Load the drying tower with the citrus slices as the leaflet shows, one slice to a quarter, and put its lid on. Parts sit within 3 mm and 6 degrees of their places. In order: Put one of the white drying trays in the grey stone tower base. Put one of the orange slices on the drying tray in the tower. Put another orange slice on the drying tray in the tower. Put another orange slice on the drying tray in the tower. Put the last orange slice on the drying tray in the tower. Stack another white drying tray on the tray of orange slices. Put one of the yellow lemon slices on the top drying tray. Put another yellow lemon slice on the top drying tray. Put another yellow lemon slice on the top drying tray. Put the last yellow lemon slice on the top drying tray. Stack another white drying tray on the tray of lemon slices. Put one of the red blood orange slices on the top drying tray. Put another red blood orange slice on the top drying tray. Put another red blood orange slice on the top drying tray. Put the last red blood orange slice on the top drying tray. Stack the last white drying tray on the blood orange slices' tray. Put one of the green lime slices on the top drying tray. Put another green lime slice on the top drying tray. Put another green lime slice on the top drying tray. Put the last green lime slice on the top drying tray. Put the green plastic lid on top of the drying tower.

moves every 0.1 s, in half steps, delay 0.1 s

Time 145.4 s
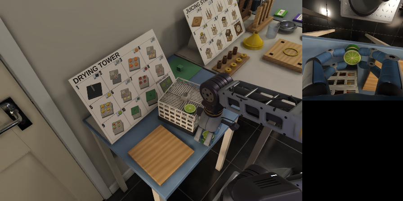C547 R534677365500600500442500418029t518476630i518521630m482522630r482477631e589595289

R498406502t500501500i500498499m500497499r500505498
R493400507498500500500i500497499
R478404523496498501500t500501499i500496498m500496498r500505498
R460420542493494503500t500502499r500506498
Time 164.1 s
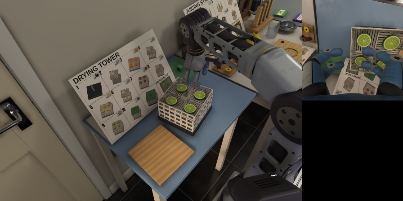C547 R527644414509599513450516415042t518471631i518529631m482529630r482471630e567588319

R476504614495512505500
R477504612495510507500
R477506612495510507500
R477504612495512505500
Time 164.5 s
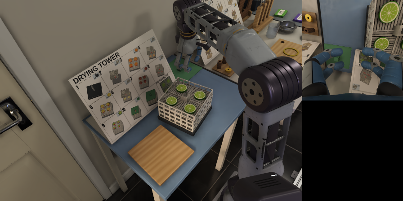C547 R522645436506600507443509419042t518471631i518529631m482529630r482471630e557590342

R476506614495512505500
R476506614495510505500
R477514610497510506500
R478526606497510506500
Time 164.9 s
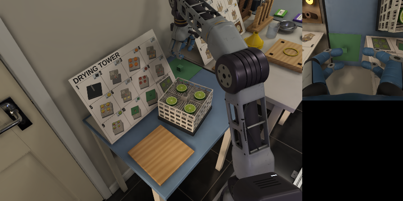C547 R517646459503600503436504423042t518471631i518529631m482529630r482471630e549599366

R480550590497510506500
R487580565497506504500
R492594537500504502500
R495592515
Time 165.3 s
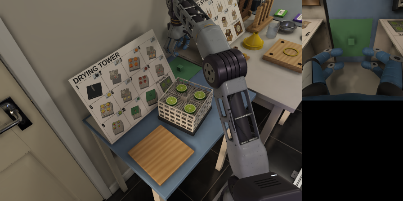C547 R514658475500600500432500427042t518471631i518529631m482529630r482471630e544613386

R499576504
R500554498
R500532500
R500514500
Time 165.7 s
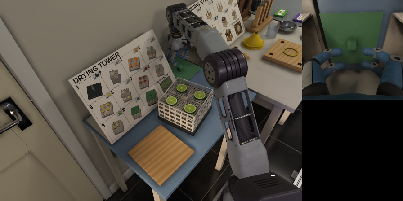C547 R513672476500600500431500427042t518471631i518529631m482529630r482471630e544613386

hold
hold
hold
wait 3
R500522500
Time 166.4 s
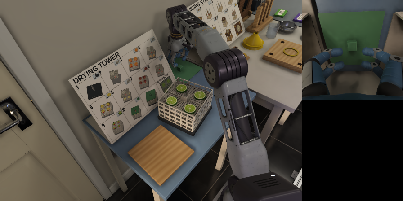C547 R513673476500600500431500427042t518471631i518529631m482529630r482471630e544612386

R500544500
R500550500498500500500
R500536500
R500520500
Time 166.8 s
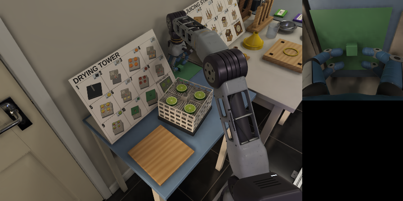C547 R513681476500600500431500427042t518471631i518529631m482529630r482471630e544613386

hold
hold
Rt500503500i500498500m500498500r500501500
Rt500506500i500495500m500495500r500505500
Rt500509500i500492500m500492500r500508500
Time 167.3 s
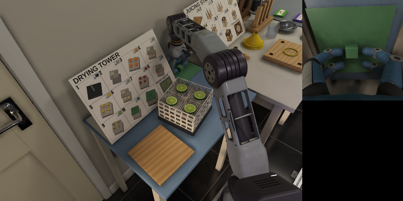C547 R513682476500600500431500427041t518472631i518529631m482528630r482471630e544613386

Rt500510500i500490500m500490500r500511500
Rt500508500i500489500m500489500r500511500
Rt500496499i500498499m500498499r500502499
Rt500499498i500493496m500496497r500504497
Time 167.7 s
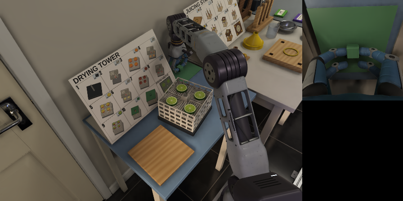C547 R513682476500600500431500427022t518482631i518520631m482518631r482482630e544613386

Rt500504495i500488492m500492494r500508494
R500498500t500508495i500488493m500489494r500511494
R500482500t500509496i500487495m500489496r500510496
R503464496t500511496i500486495m500492498r500508498
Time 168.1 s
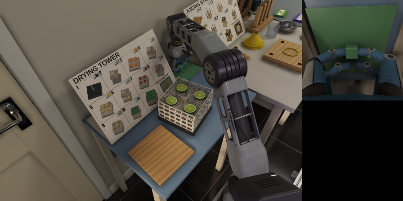C547 R513682476500600500431500427021t518480629i518517629m482510625r482490625e544613386

R515444484500498500500t500512496i500485494
R530434469t500512495i500484493m500495499r500506499
R547428451500496500500r500505498
R557432439t500510496i500485493m500496499r500503499
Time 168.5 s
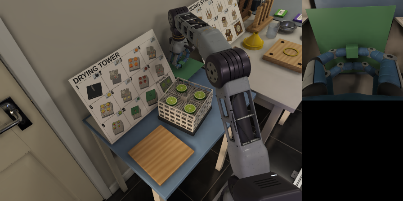C547 R516673473500600500432500427020t518481631i518518631m482506626r482493626e546610382

R562432434500496500500t500508496i500487494m500498499r500501499
R561434431500496500500t501507497i500488495m500499500r500500501
R554436424498496500500t501506497i500490496m500501501r500498501
R541440416498496500500t500505497i500491496m500502501r500498501
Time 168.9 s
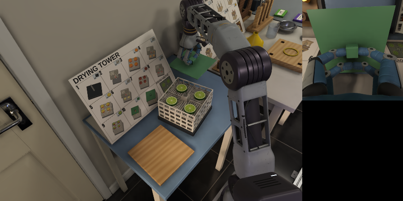C547 R528659460500600500434500425020t518481631i518518631m482506627r482493627e553599368

R522448406498494500500i500492497m500503501r500497501
R505456401500494498500t500504498m500503501
R483466398500494498500
R467474397498494500500t500506497i500491496m500500499r500501500
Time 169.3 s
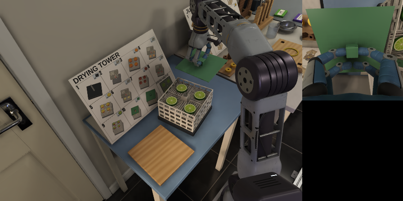C547 R534648442500600500437500423021t518481631i518518632m482509628r482490628e558592350

R452486400i500490495m500498499
R446492403498496500500t500507496r500502499
R439496404498496500500
R441496409498494500500t500506497
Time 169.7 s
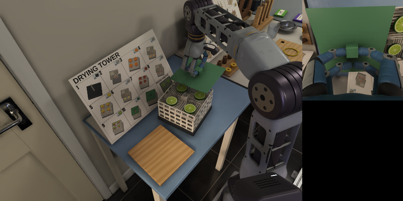C547 R525645422500600500439500420021t518481631i518518631m482508627r482491628e561588334

R443496417
R453498429500496502500
R468506450
R482512473
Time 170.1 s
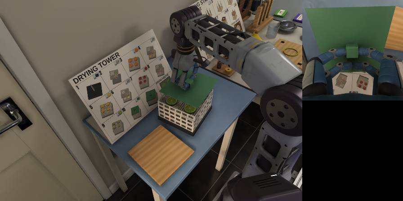C547 R515644406501600500442500419021t518481631i518518631m482508627r482492627e564588324

R492510490
hold
hold
hold
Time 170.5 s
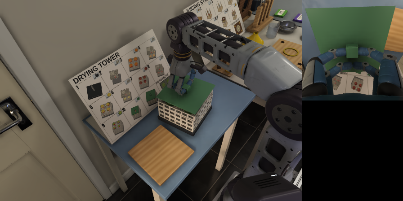C547 R512646401500600500442500418021t518481631i518518631m482508627r482492627e565588322

hold
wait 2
R500506500
R500514500
R500518500
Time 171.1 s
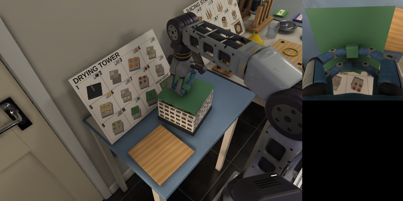C547 R512647401500600500442500418021t518481631i518518631m482508627r482492627e565588322

R500516500
R500516500
R500516500
hold
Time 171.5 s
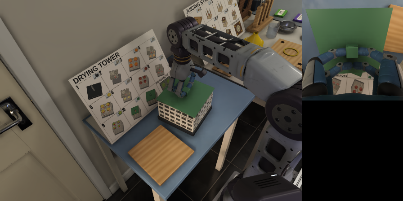C547 R512651401500600500442500418021t518481631i518518631m482508627r482492627e565588322

R500504500
hold
hold
R500502500t500503499i500495498
R500504500t500501500i500499500
